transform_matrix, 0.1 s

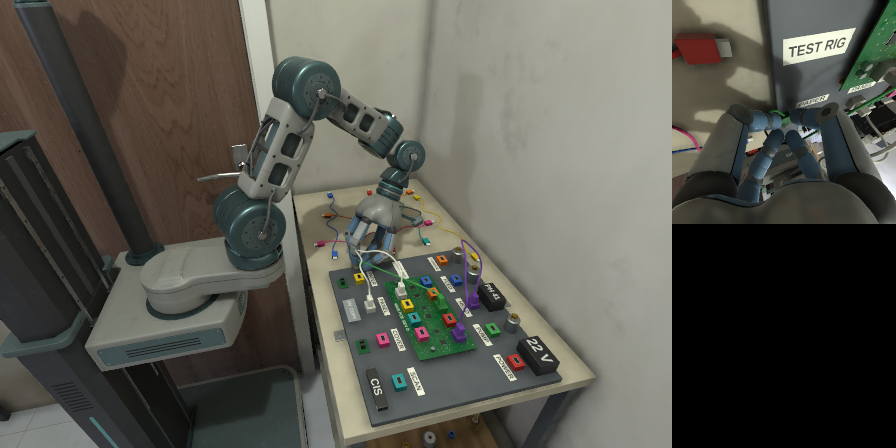R 452 15 34, -50 -29 -82, -61 -55 57, 14, tips 0 -17 154, 24 0 158, 0 16 154, -13 0 153. Base. Camera 295 -598 562, 14 82 -56, 98 -20 -5
matrix: 0.614 -0.615 -0.496 0.452 -0.784 -0.546 -0.294 0.015 -0.090 0.569 -0.817 0.034; gripper: 0.014; thumb: 0.000 -0.017 0.154; index: 0.024 0.000 0.158; middle: 0.000 0.016 0.154; ring: -0.013 0.000 0.153
base: 0.000 0.000 0.000

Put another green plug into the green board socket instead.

matrix: 0.578 -0.576 -0.578 0.448 -0.803 -0.526 -0.279 0.024 -0.144 0.625 -0.767 0.029; gripper: 0.016; thumb: 0.000 -0.018 0.156; index: 0.015 0.000 0.155; middle: 0.000 0.017 0.156; ring: -0.017 0.000 0.155
